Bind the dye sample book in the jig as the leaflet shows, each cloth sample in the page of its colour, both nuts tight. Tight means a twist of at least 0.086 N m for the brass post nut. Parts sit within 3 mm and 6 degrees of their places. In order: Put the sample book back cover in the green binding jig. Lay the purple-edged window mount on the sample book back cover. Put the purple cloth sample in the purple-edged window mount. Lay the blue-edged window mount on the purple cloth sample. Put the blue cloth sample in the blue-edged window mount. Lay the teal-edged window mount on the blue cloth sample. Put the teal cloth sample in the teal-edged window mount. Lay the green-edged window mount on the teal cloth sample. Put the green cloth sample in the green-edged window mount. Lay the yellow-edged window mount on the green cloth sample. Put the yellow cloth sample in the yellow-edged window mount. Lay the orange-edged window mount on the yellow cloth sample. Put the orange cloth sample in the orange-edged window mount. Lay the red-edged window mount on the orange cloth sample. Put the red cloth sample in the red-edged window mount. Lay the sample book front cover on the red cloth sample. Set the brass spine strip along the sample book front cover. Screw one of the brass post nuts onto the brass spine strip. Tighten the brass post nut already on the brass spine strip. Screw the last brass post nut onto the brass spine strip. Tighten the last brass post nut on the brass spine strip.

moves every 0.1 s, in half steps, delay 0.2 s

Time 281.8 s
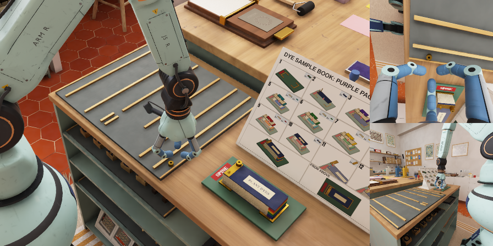C545 R498709429500600500589500546023t500480633i517509633m483510632e466566417

R490520502500480500500
R492522501500490500500
R496512501500496500500
hold
R498500500
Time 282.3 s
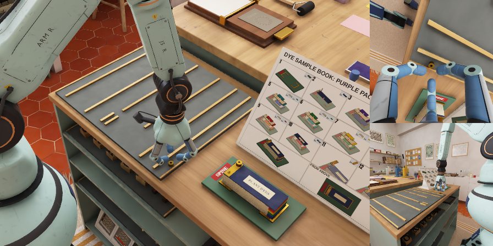C545 R495714429500600500576500565023t500480633i517509633m483510632e468569419

hold
R500502500
R500510500500506500500
R498518502500510500500
R500522502
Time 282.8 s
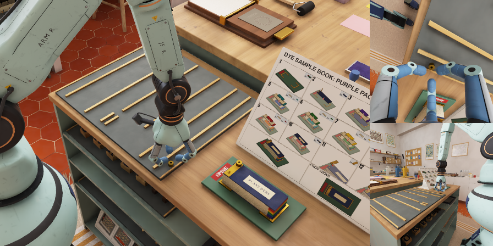C545 R494714429500600500576500565023t500480633i517509633m483510632e468569419

R500520500500502500500
R500516500
R500512500
hold
R500502500
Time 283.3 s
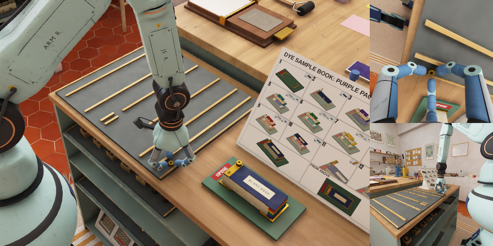C545 R494720430500600500579500561023t500480633i517509633m483510632e471573421

hold
hold
Rt500506500i496498500m504497500
hold
Rt500505500i496498500
Rt500504500i496498500m504498500
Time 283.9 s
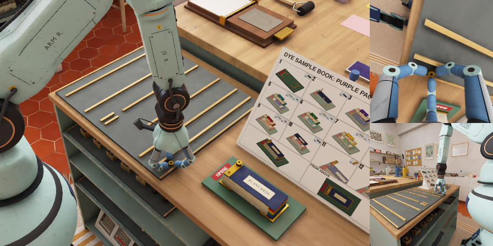C545 R494720430500600500579500561018t500484633i515508632m485509632e472574421

Rt500501500i498499500m502499500
Rt500501499i497499499m503498499
Rt500502498i496498497m504497497
hold
Rt500503499
Ri496498498m504498498
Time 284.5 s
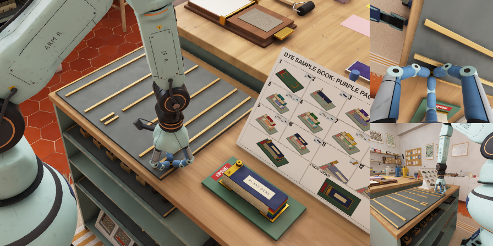C545 R494720430500600500579500561009t500488632i511506632m489506632e472574421

R500494500t500503499
R500480500t500503498i495497497m505497497
R502474498500494500500t500504498i494497496m506497496
R504478499500482500500t500504497i493496495m507496495
R507482497500472500500
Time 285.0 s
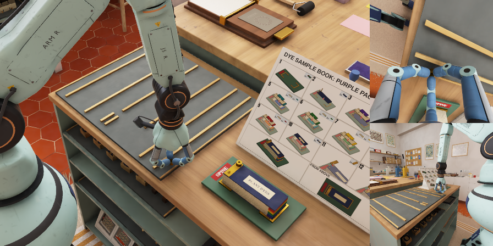C545 R494717430500600500579500562009t500488632i511506632m489506632e471572421

R513482496500468500500
R515484494498466500500
R515486492498464500500
R517488493500464500500
R519488493500464500500
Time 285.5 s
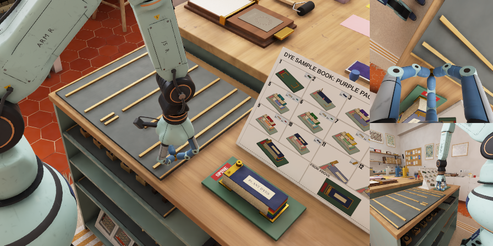C545 R497713428500600500558500582009t500488632i511506632m489506632e468568418

R519490493500464500500
R517490493500466500500
R519490493500466500500
R519492493498464500500
R519494493498464500500
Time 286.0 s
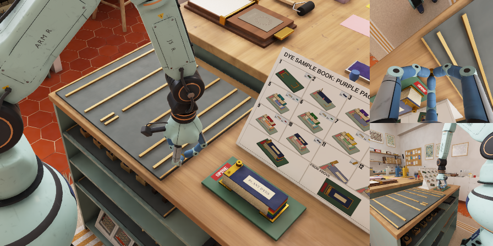C545 R502709426500600500527500596009t500488632i511506632m489506632e468567415

R519494493500464500500
R520492491500466500500
R520492491500466500500
R521494493500464498500
R519494493500464500500
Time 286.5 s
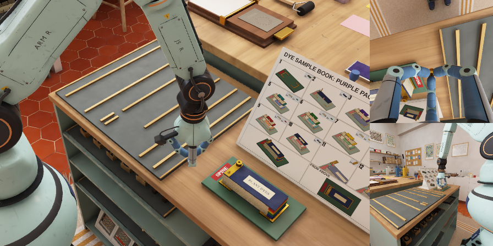C545 R507707424500600500493500600009t500488632i511506632m489506632e469567413

R520494491500464500500
R520494491500466498500
R519494493498466500500
R519494493498464500500
R522494491500464500500
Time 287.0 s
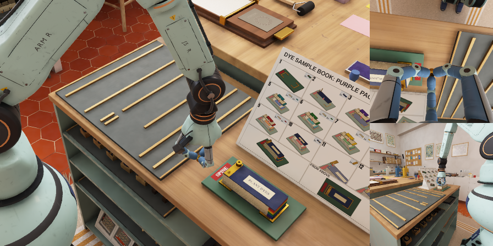C545 R513706422500600500460500592009t500488632i511506632m489506632e470567411

R520494491500466500500
R519494493500466500500
R519496493500464500500
R520496491500464500500
R522496491500466500500
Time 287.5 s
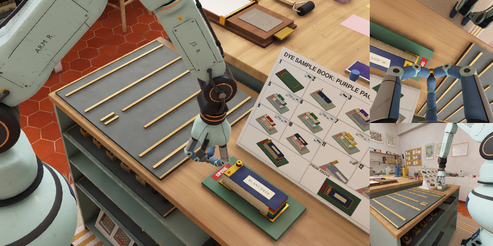C545 R518704420500600500431500573009t500488632i512506632m489506632e472568409

R521496493498466498500
R519496493498464498500
R520496491500464500500
R522498491500466500500
R522500491500466500500
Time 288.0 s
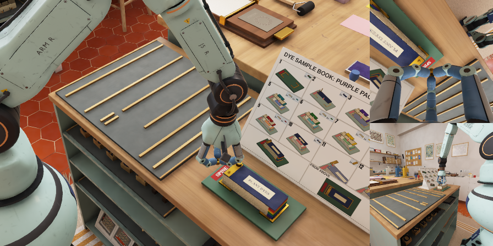C545 R524703417500600500411500545009t500488632i512506632m489506632e473569408

R519504493500464500500
R519506493500466500500
R517508493500468500500
R513512496500474500500
R507516497500482500500
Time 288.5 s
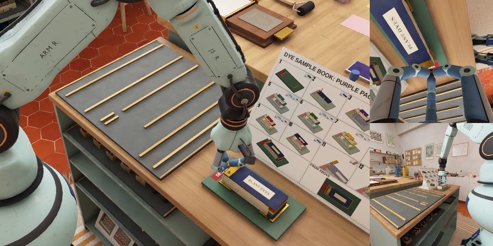C545 R530704415500600500401500514009t500488632i512506632m489506632e476572407

R502514498500490498500
hold
hold
hold
R500500500500504500500
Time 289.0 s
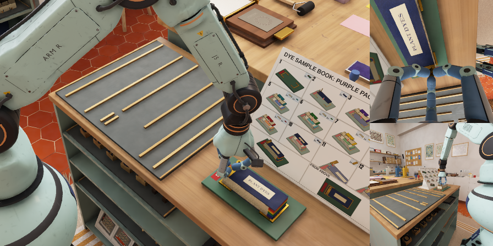C545 R531707414500600500400500501009t500488632i512506632m489506632e479574406

R500502502500506500500
R500504502
R500506500
hold
R502504498
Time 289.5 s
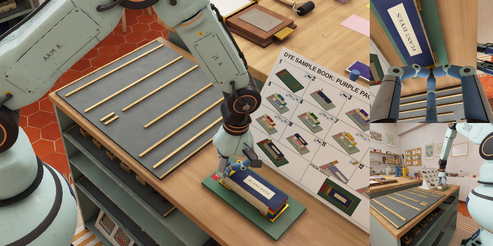C545 R531707415500600500400500504009t500488632i512506632m489506632e479575407

R502504500
hold
R500506502
R498506502
R498506500
R500506498
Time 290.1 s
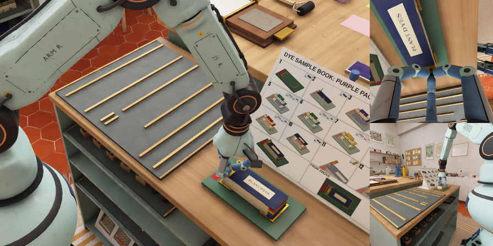C545 R531707415501600500400501504009t500488631i512506632m489506632e479575407

R500508498t500503499m507497495
R500510500
hold
hold
hold
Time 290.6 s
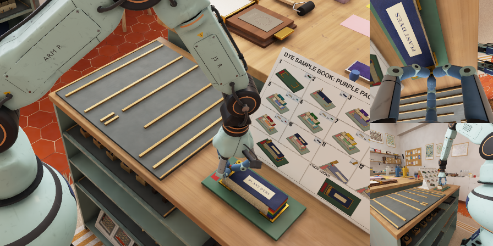C545 R531708415501600500400501504009t500487632i511506631m489506631e480575407

R500504500500544502500
R500504500500588502500
R500504500500602500500m506496497
R500504502500604500500
R500504502500604500500
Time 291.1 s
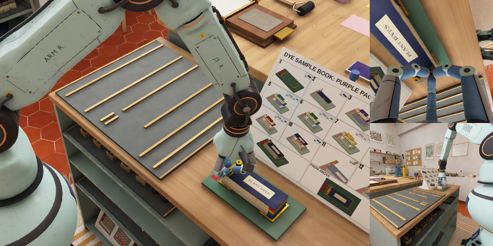C545 R531708415500600500407500536009t500487632i511506632m489507631e480576407

R500504500502606500500
R500504500502604500500
R500504500500604500500
R500504500500606502500
R500504500502606500500
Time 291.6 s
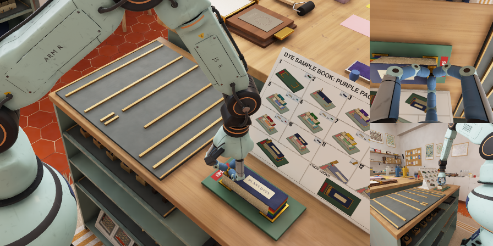C545 R531708415500600500478500598009t500487632i511505632m489506632e480575407

R500504500502604500500
R500504500502604500500
R500504500500604500500
R500504500500604500500
R500504500502606500500
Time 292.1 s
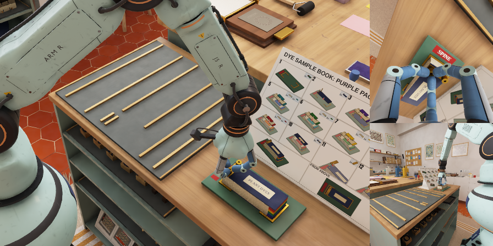C545 R531708415500600500570500572009t500487632i511505632m489507632e480576407

R500504500502606500500t500505498m505495496
R500504500502606500500
R500504500502604500500
R500504500502604500500
R500504500500604500500
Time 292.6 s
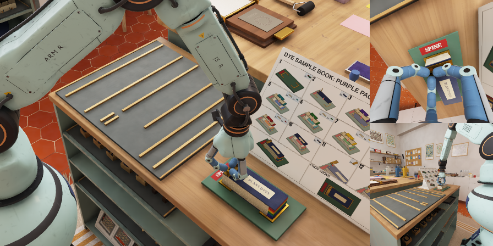C545 R531708415500600500598500481009t500487632i511506632m489507632e480576407

R500504500500606500500
R500504500502604500500
R500504498502606500500
R498504500500606500500
R498504500500604500500
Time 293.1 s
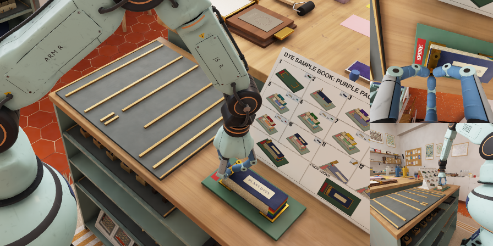C545 R531708415500600500539500408009t500488632i511506632m489507632e480576407

R498504500500604500500
R498504500500606500500
R498504500500604500500
R498504500500604500500
R498504500500596500500
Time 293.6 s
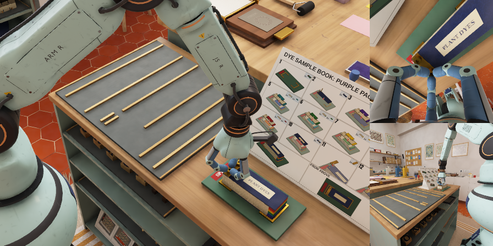C545 R531708415500600500444500417009t500488632i511506632m489507632e480576407

R498504500500562500500
hold
hold
hold
Rt500502499i497498498m502497499
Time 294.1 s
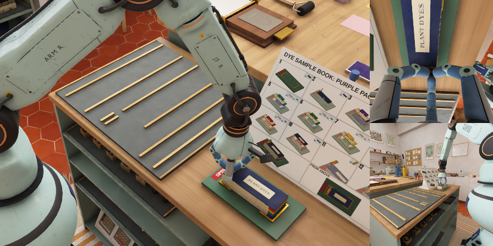C545 R531708415500600500405500469009t500487632i511506632m489507632e480576407

Rt500500499i499500500m501500500
Rt500498500i502501500m498501500
Rt500496500i504503500m496503500
Rt500495500i505503500m495503500
Rt500496500m497502500
hold
Ri501501501m499500501
R502500500500478500500t500499501
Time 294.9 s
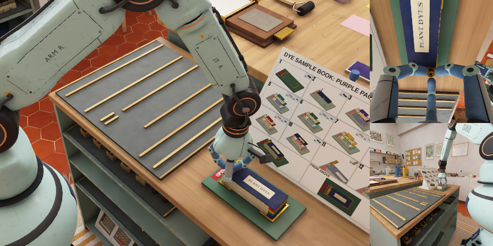C545 R531709415500600500405500469019t500482632i515508632m485509632e480576407

R502500500500436500500
R500498500500406500500
R498498500500398500500
R500498500500396500500
R500498500500396500500
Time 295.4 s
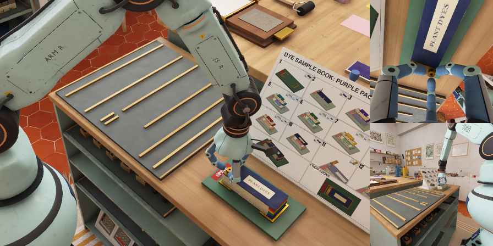C545 R531709415500600500426500433021t500481633i516509632m484509632e480576407

R500498500498398500500
R500498500498398500500
R500500500500396500500
R500500500500398500500
R500500500500398500500
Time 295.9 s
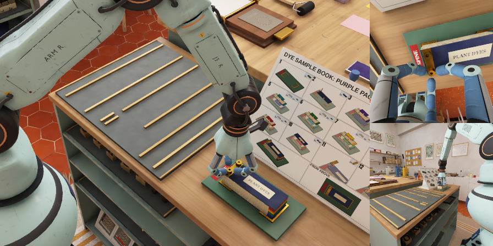C545 R531708415500600500516500401021t500481633i516509632m484509632e479575407

R500500500500396500500
R500500500498396500500
R500502500498396500500
R500502500500396500500
R500500498500398500500
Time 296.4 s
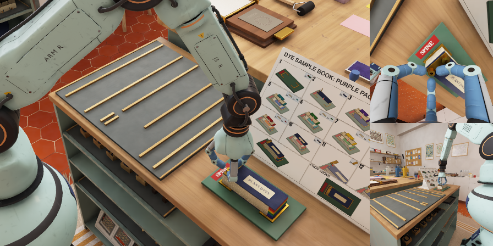C545 R531708415500600500591500459021t500481633i516509633m484509632e479575407

R500500500498398500500
R500500500498398500500
R500500500498396502500
R500500500500396500500
R500500500500398500500
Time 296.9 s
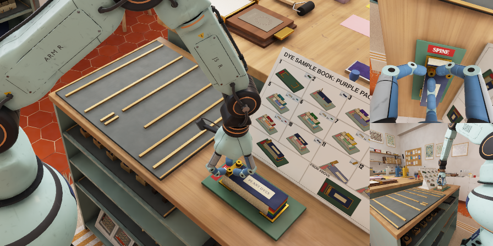C545 R531708415500600500584500553021t500481633i516509633m484509632e480575407

R500500500498398500500
R500502500498398500500
R500502500500396500500
R500502500500398500500
R500502500498398500500
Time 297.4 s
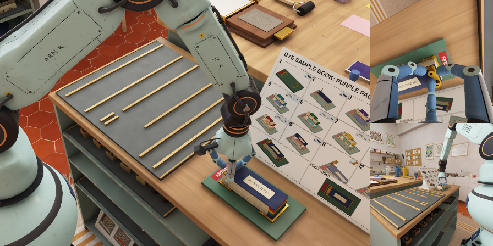C545 R531709415500600500502500600021t500481633i516509633m484509632e480576407

R500502500498396500500
R500502500500396500500
R500504500500398500500
R500504500500396500500
R500502500500420500500
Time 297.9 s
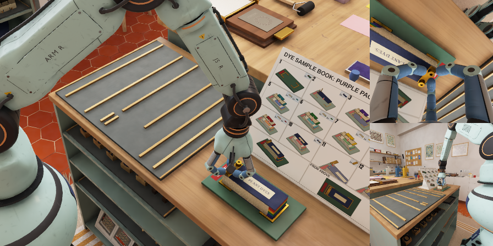C545 R531709415500600500418500557021t500481633i516509633m484509632e480576407

R500500500500464500500
hold
hold
Rt500506500i496498500m504498500
hold
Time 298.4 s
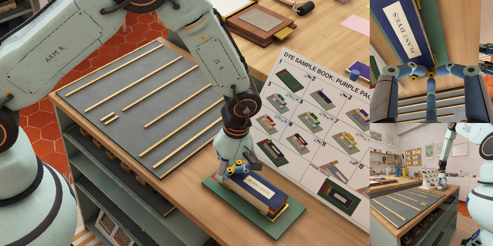C545 R531710415500600500400500504021t500481633i516509633m484509632e480576407

Rt500505500i496498500m504498500
Rm502499500
Rt500501498i498499498m502499498
Rt500503497i496498496m504497496
R500500500500506500500
R500500500500544500500t500504498i496498498m505497497
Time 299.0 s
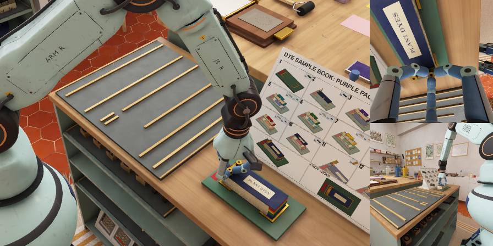C545 R531710415500600500400500504012t500486633i512507632m488507632e480576407

R500500500500584500500
R500500500500600500500
R500500500500602500500i495497497m505497497
R500500500500602500500t500505497m506496497
R500500500500602500500i494497497
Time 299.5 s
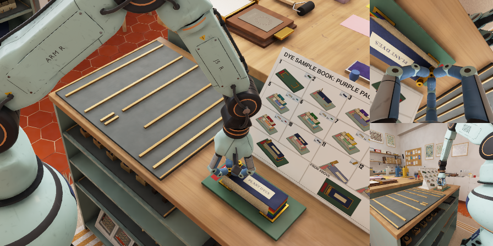C545 R531710415500600500421500562010t500487632i511507631m489507631e480576407

R500500500500604500500
R500500500502604500500m505496496
R500500500502604500500
R498500500500602500500
R498502500500602500500
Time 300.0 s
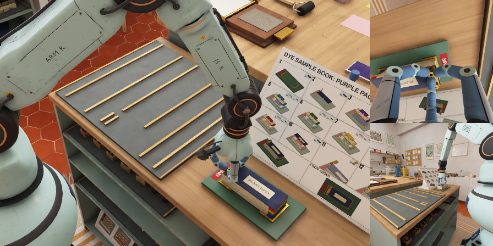C545 R531710415500600500508500600009t500487632i511506632m489506632e480576407

R500502500500604500500
R500500500502604500500
R500500500502604500500
R500500500500604500500
R500500500500604500500
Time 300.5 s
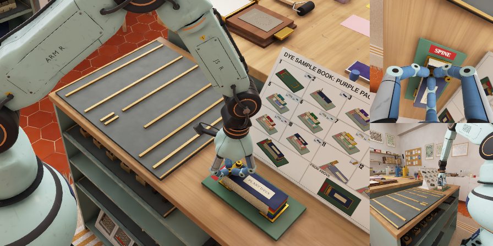C545 R531710415500600500587500549009t500487632i511506632m489506632e480576407

R500500500500604500500
R500500500500602500500
R500502500502602500500
R500502500502604500500
R500500500500604500500
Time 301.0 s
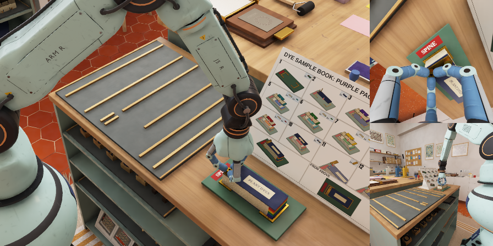C545 R531710415500600500589500454009t500487632i511506632m489506632e480576407

R500500500500604500500
R500500500500602500500
R500500500500604500500
R500502500500602500500
R500500500500602500500
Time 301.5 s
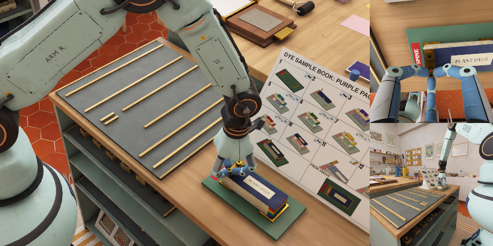C545 R531710415500600500510500400009t500487632i511506632m489506632e480576407

R500500500500604500500i495496496
R500500500500604500500
R500502500500604500500
R500502500500596500500
R500500500500558500500
